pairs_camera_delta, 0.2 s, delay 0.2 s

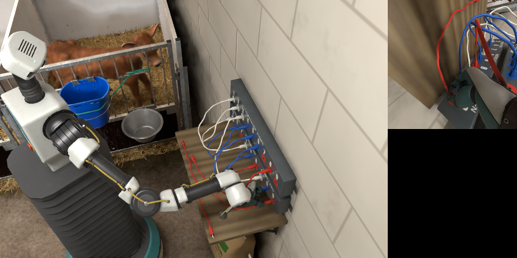R 267 295 1431, 75 50 44, -22 -44 87, 0, tips 16 38 123, 18 56 125, 6 44 70, -10 40 62, -21 39 56. Base. Camera 1350, -5 -67 -74

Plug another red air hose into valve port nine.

position x=+7 y=-3 z=-1 rotation rx=+0.0 ry=+0.0 rz=-0.1 thumb thumb_x=+0 thumb_y=+10 thumb_z=-3 index index_x=+0 index_y=-10 index_z=-4 middle middle_x=+0 middle_y=+0 middle_z=-4 ring ring_x=+0 ring_y=+1 ring_z=-3 little little_x=+0 little_y=+1 little_z=-3 | base forward=+0 left=+0 turn_left=+0.0
